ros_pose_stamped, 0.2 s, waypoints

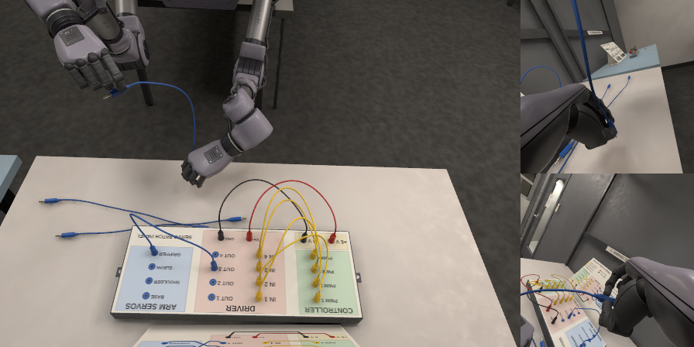R 686 -68 384, 33 38 -86, 73 48 49, 0, tips 16 35 108, 22 55 110, 5 45 63, -12 43 56, -28 40 51. L 629 30 70, -8 -39 -92, -60 75 -27, 3, tips 15 -38 124, 22 -59 126, 5 -54 125, -11 -51 122, -29 -52 110. Base. Camera 1213 189 839, -61 2 -79, -1 100 4
right_pose: {position: {x: 0.6860, y: -0.0678, z: 0.3838}, orientation: {x: 0.443, y: 0.857, z: 0.256, w: 0.062}}
right_gripper: {position: 0.0003}
right_thumb: {thumb_x: 0.0156, thumb_y: 0.0346, thumb_z: 0.1081}
right_index: {index_x: 0.0216, index_y: 0.0551, index_z: 0.1096}
right_middle: {middle_x: 0.0050, middle_y: 0.0447, middle_z: 0.0629}
right_ring: {ring_x: -0.0118, ring_y: 0.0429, ring_z: 0.0560}
right_little: {little_x: -0.0277, little_y: 0.0402, little_z: 0.0511}
left_pose: {position: {x: 0.6288, y: 0.0297, z: 0.0696}, orientation: {x: 0.303, y: -0.931, z: 0.180, w: 0.100}}
left_gripper: {position: 0.0032}
left_thumb: {thumb_x: 0.0149, thumb_y: -0.0383, thumb_z: 0.1238}
left_index: {index_x: 0.0215, index_y: -0.0594, index_z: 0.1259}
left_middle: {middle_x: 0.0050, middle_y: -0.0536, middle_z: 0.1250}
left_ring: {ring_x: -0.0111, ring_y: -0.0505, ring_z: 0.1221}
left_little: {little_x: -0.0290, little_y: -0.0516, little_z: 0.1096}
base: {forward: 0.0000, left: 0.0000, turn_left: 0.000}

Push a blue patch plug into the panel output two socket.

right_pose: {position: {x: 0.6808, y: -0.0828, z: 0.3535}, orientation: {x: 0.467, y: 0.845, z: 0.261, w: -0.004}}
right_gripper: {position: 0.0005}
right_thumb: {thumb_x: 0.0187, thumb_y: 0.0482, thumb_z: 0.1022}
right_index: {index_x: 0.0206, index_y: 0.0393, index_z: 0.0978}
right_middle: {middle_x: 0.0050, middle_y: 0.0448, middle_z: 0.0629}
right_ring: {ring_x: -0.0117, ring_y: 0.0430, ring_z: 0.0560}
right_little: {little_x: -0.0276, little_y: 0.0403, little_z: 0.0511}
left_pose: {position: {x: 0.6320, y: 0.0614, z: 0.1075}, orientation: {x: 0.293, y: -0.936, z: 0.188, w: 0.056}}
left_gripper: {position: 0.0000}
left_thumb: {thumb_x: 0.0173, thumb_y: -0.0548, thumb_z: 0.1177}
left_index: {index_x: 0.0205, index_y: -0.0472, index_z: 0.1217}
left_middle: {middle_x: 0.0050, middle_y: -0.0484, middle_z: 0.1223}
left_ring: {ring_x: -0.0111, ring_y: -0.0504, ring_z: 0.1221}
left_little: {little_x: -0.0292, little_y: -0.0515, little_z: 0.1096}
base: {forward: 0.0002, left: 0.0000, turn_left: 0.000}
